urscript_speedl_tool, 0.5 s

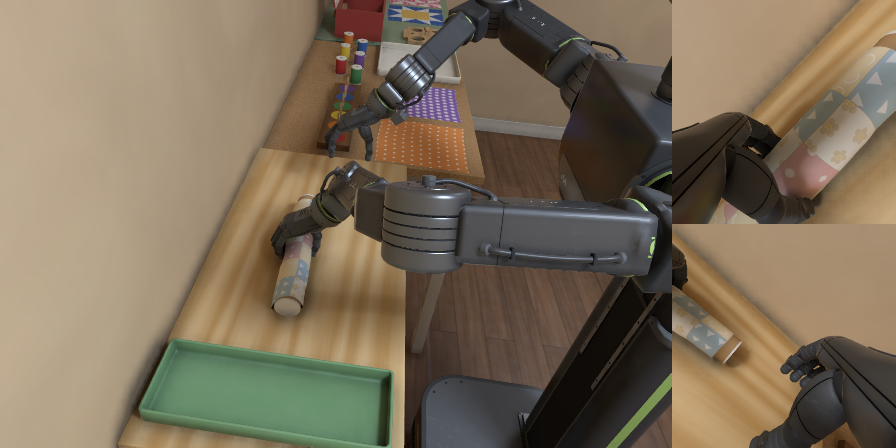R 67 538 898, 0 100 0, -99 0 13, 65, tips 12 0 105, 18 78 105, 3 78 105, -10 79 102, -23 80 90. L -30 641 699, 0 100 -1, 98 0 -19, 41, tips 15 -10 104, 18 -65 105, 3 -64 105, -11 -63 103, -23 -62 92. Base. Camera 661, 4 63 77, 100 -7 0

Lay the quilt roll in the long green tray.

speedl(in_tool([0.000, 0.000, 0.000, 0.00, 0.00, 0.00]), a=5) # right
rq_move(48) # right
set_thumb([0.000, 0.000, 0.000]) # right
set_index([0.000, 0.000, 0.000]) # right
set_middle([0.000, 0.000, 0.000]) # right
set_ring([0.000, 0.000, 0.000]) # right
set_little([0.000, 0.000, 0.000]) # right
speedl(in_tool([-0.095, 0.014, -0.090, 0.01, 0.01, 0.47]), a=5) # left
rq_move(171) # left
set_thumb([0.000, 0.000, 0.000]) # left
set_index([0.000, 0.000, 0.000]) # left
set_middle([0.000, 0.000, 0.000]) # left
set_ring([0.000, 0.000, 0.000]) # left
set_little([0.000, 0.000, 0.000]) # left
set_base([0.000, 0.000, 0.000])
